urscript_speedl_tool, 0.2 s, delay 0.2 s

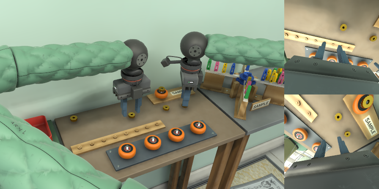R 185 583 813, 0 100 -1, 5 1 100, 38. L -5 584 734, 0 100 -1, 89 0 46, 38. Camera 667, 3 57 82, 100 -6 0

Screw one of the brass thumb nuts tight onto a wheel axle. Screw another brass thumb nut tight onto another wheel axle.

speedl(in_tool([-0.037, 0.055, 0.116, 0.03, 0.01, -0.49]), a=5) # right
rq_move(167) # right
speedl(in_tool([0.057, 0.034, 0.111, 0.00, 0.00, 0.00]), a=5) # left
rq_move(167) # left
